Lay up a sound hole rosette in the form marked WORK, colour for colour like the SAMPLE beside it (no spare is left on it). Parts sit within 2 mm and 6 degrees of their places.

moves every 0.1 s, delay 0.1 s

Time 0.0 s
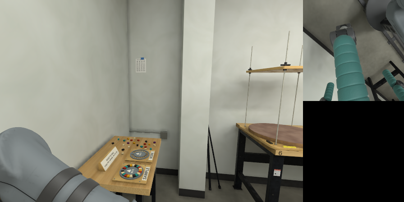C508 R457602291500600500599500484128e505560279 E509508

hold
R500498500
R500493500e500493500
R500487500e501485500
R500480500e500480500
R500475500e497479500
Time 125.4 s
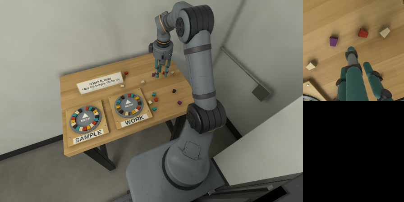C556 R519655405500600499576501565042e533556353 E478556

R539504530501497500500
R530505522501497499500
R518505514501498499500
R507502507
hold
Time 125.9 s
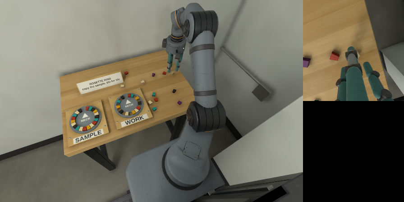C556 R535657417500600500573500568042e542563362 E478556

R500500500
R500500500500499500500
R500500500
hold
R500501499500500500488
R501505499500501500500
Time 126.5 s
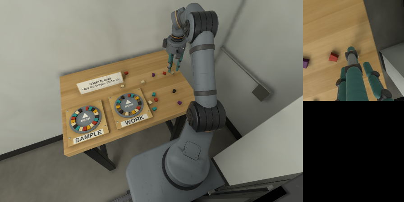C556 R536657417500600500572500569042e542563362 E478556

R503510498
R502512498
R501512499
R500509500
R500505500
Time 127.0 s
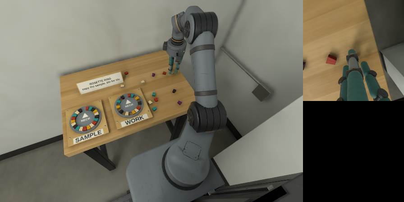C556 R536662416500600500573500568030e542564363 E478556

hold
hold
hold
R500500501500500500483
hold
R500500500
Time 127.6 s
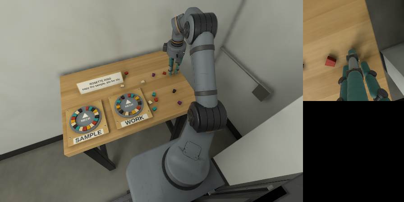C556 R536663416500600500573500568029e542565364 E478556

hold
hold
hold
R500500500500500500494
hold
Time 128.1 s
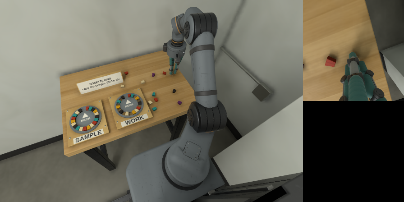C556 R536663416500600500573500568017e542565363 E478556

hold
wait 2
R500494500
R499489499
R496487496500501500500
R491487491499501501500
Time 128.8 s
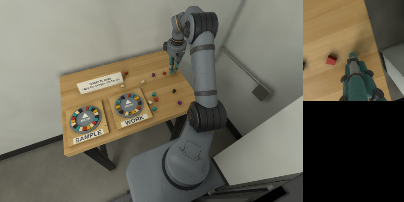C556 R536660416500600500573500568017e542563362 E478556

R479487481499501502500
R469489471498502502500
R465490467
R463493466498501501500
R463496466498501502500
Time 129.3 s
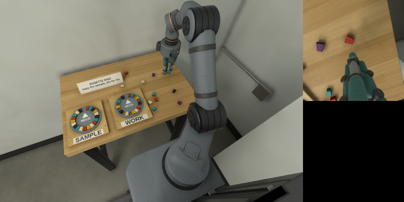C556 R524654405498600499575502566017e537555354 E478556

R464497466498501502500
R463497466498501502500
R463497466498501502500e488494484
R463498466498502502500e489496484
R464499466498502502500
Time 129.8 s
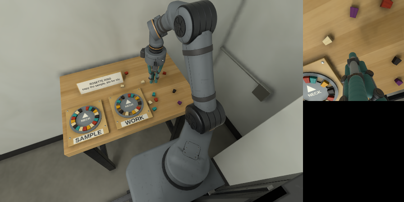C556 R501652384494600497576506564017e529549341 E478556

R464500466498501502500
R463500467498501502500
R463500466498501502500
R464501466498501502500
R464502467498501502500
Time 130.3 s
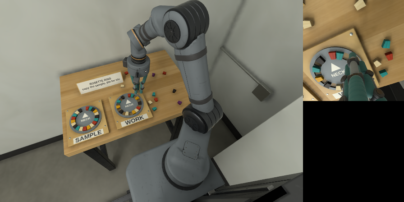C556 R483652368492599494578510562017e522546335 E478556

R463502467498501502500
R464502467498502502500
R467504469499502502500
R476504477498501502500
R485504486498501502500
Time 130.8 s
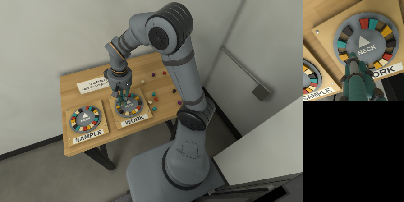C556 R463654350489599492579514559017e511546329 E478556

R493503494
hold
hold
hold
R501504501
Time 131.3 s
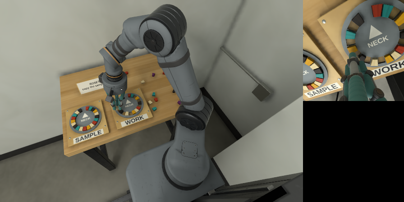C556 R459655346487599491580516558017e509546329 E478556

R501508500
R500510500
R500508500
R500505500
R501502501
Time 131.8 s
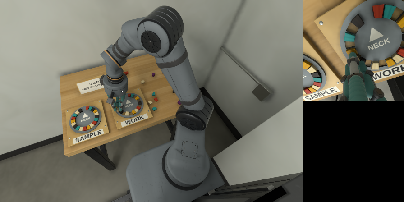C556 R459659346487599491580516558017e507548330 E478556

R502501501
R503501502
R503501502501500498500
R502501502503500496500
R500502500505501494500
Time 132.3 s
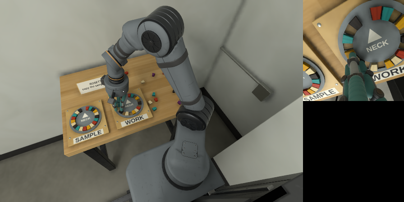C556 R460659347488599491580515558017e507548330 E478556

R499502500505500493500
R499502500504500494500
R499501500503500495500
hold
hold
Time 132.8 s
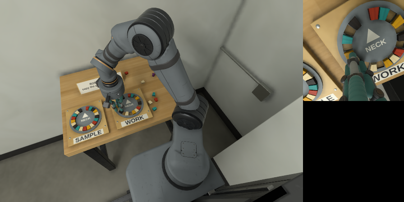C556 R460659346499600499581501559017e501548327 E478556

hold
R500501500501500500510
R500501500501500500505
hold
hold
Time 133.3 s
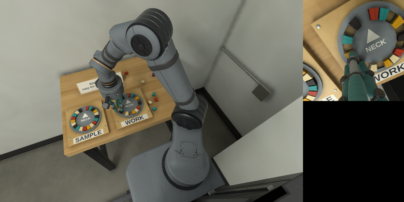C556 R460659346499600500581501559022e501548327 E478556

hold
hold
R500498500
R501495500
R505494503500503500500
R512494506500506500520
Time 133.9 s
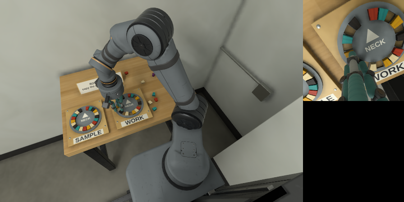C556 R460658346499600500581501559022e502547327 E478556

R527494513500509500500
R540494519500511500500
R546496521499510500500
R546497521499509499500
R545498521500509499500
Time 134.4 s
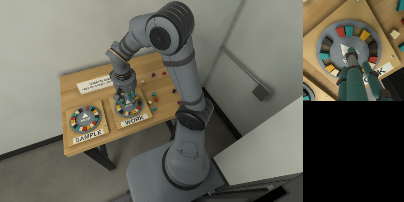C556 R476655354499600500589501545042e514544328 E478556

R545499521500509499500
R546499521500509499500
R546499522500509499500
R546500522501509499500
R545501521501509499500
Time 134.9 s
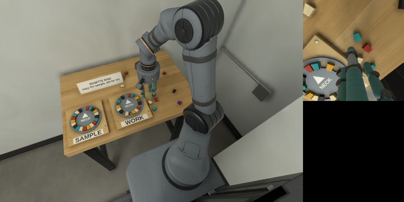C556 R504655367499600499596501527042e532543331 E478556

R545501521500509499500
R545501522500510500500e524505508
R545503522500510500500e524506508
R542504519501510499500e520506509
R528504513501509499500
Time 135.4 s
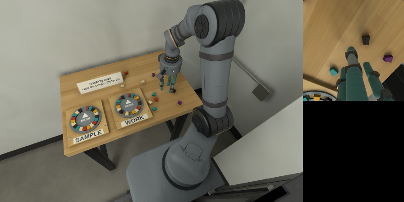C556 R527655377499600499599501511042e542545335 E478556

R515504507501507499500
R506503503
R501501501
hold
R499500500500500500500
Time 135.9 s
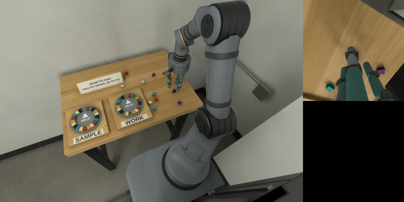C556 R535657381500600500600500501042e546546337 E478556

R500501500500500500488
R502505497
R503509495
R502512496
R500512499
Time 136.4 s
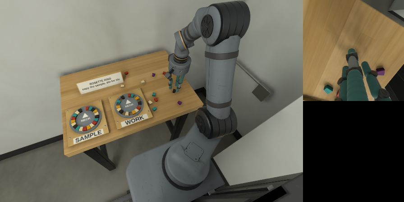C556 R536660380500600500600500501030e546547338 E478556

R500509500
R500504500
R500501500
hold
R500500500500500500483
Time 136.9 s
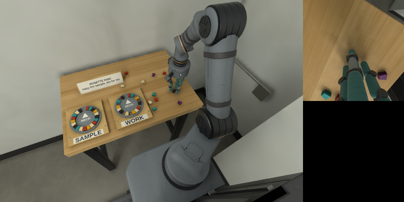C556 R536663380500600500600500501030e546548339 E478556

hold
hold
hold
hold
hold
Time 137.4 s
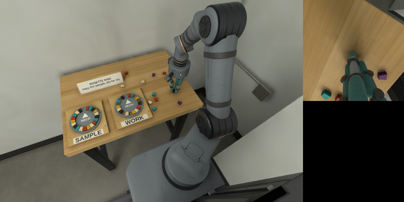C556 R536663380500600500600500501017e546548339 E478556

hold
R500500500500500500494
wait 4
R500495500
R499489500
R496486500
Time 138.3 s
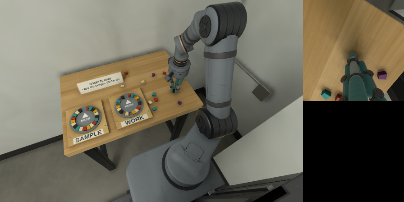C556 R536662380500600500600500501017e546547338 E478556

R490485498501501499500
R475485494502501498500
R462486491503501498500
R455490490503501498500
R453494490502501498500
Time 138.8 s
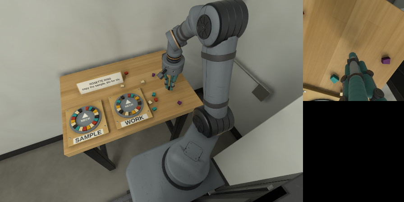C556 R523654377502600504600498499017e539543332 E478556

R453496490502501499500
R453498490503500499500
R453500490503500499500
R453501490503501499500
R454503490503501499500
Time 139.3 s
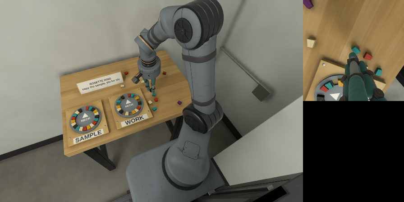C556 R500652372505599509600495498017e526543331 E478556

R458505490503500499500
R469506493502500500500
R481506496502500500500
R492503499
hold
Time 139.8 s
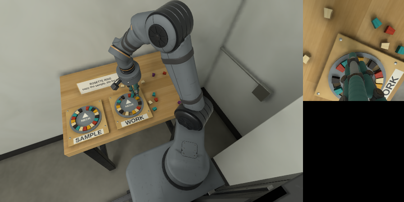C556 R481655368508599513600493497017e512545331 E478556

R500500500
hold
R500501500
R500504500
R500507500
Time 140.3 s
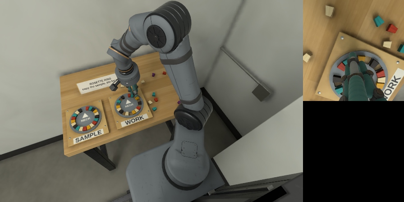C556 R480655368507599513600493497017e511545331 E478556

R500509500
R500508500
R500505500
R500502499
R499501498
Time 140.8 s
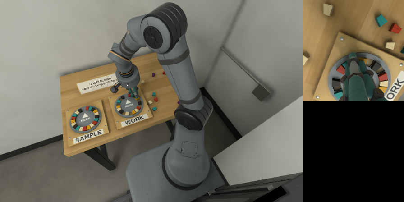C556 R480659368507599513600493497017e509547332 E478556

R499501497
R498501497498500501500
R498501498496500502500
R500501500493500504500
R501501501492500505500
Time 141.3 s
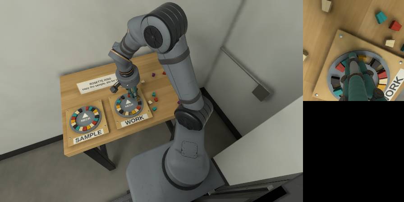C556 R479659367505599509600495497017e510547332 E478556

R501501501493500504500
R500501501495500503500
R500501500
hold
hold
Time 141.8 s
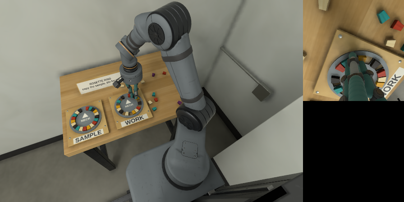C556 R479660367499600500600501497017e512548336 E478556

hold
R500500500500500500510
R500500500500500500505
hold
R500501500
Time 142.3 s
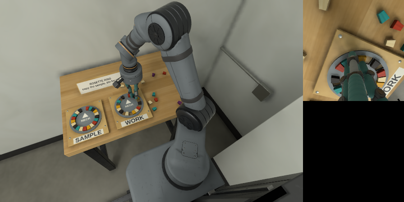C556 R479659367499600500600501497022e512548336 E478556

hold
hold
R500498500
R501495501500501500500
R505493506500503500500
R512493513500504500520
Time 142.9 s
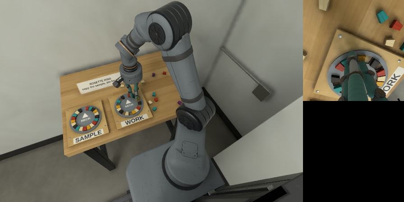C556 R480658368499600500600501496022e514547336 E478556

R522493526500506500500
R531494537500507500500
R536496540500507500500
R536498540500507500500
R536499541500507499500e518512521
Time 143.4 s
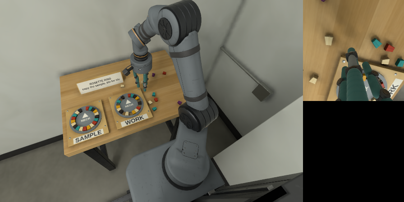C556 R493655382499600500599501486042e520548342 E478556

R535500541500506499500
R536500541501506500500
R535501540501507500500
R534503539501507499500
R532504537501507499500
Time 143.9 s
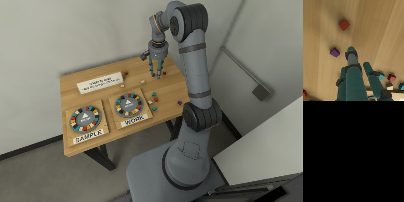C556 R515655407499600499596500472042e531558358 E478556

R524505528501506499500
R514505517501505500500
R505503507501503500500
hold
hold
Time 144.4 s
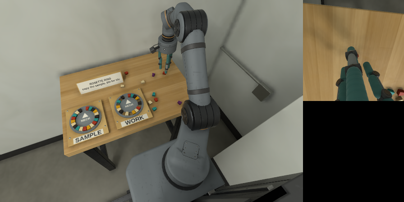C556 R524657417499600499593500464042e534563363 E478556

hold
hold
R499505499501500500488
R499510497
R499512497500501500500
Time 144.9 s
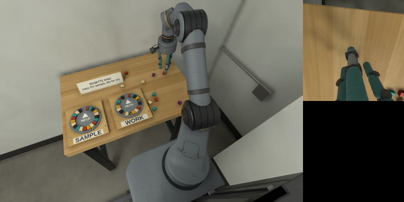C556 R523658417500600500593500464042e533562363 E478556

R499512500
R500509500
R500505500
hold
hold
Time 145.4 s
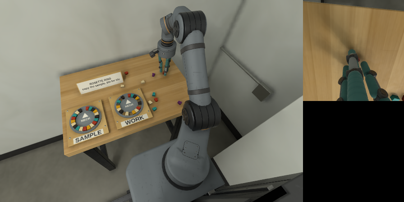C556 R523663416500600500593500463030e533564364 E478556

R500500500500500500483
hold
hold
hold
hold
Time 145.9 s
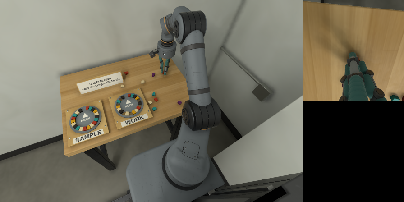C556 R523663416500600500593500463017e533564364 E478556

hold
R500500500500500500494
hold
hold
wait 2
R500495500
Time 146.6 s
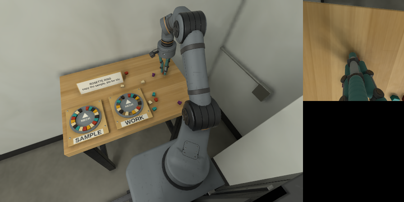C556 R523663416500600500593500463017e533564364 E478556

R499489500500499500500
R496486497500498500500
R491486492500497501500
R480487481500495502500
R471488472500494503500
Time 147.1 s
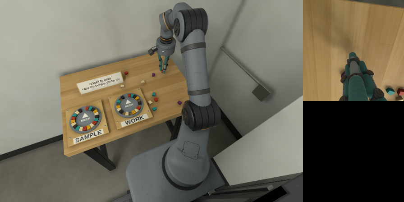C556 R520657414499600501594501466017e533561361 E478556

R466490467499494502500
R464493466499494502500
R464496467499495502500
R465496467499495503500
R464497467499495503500
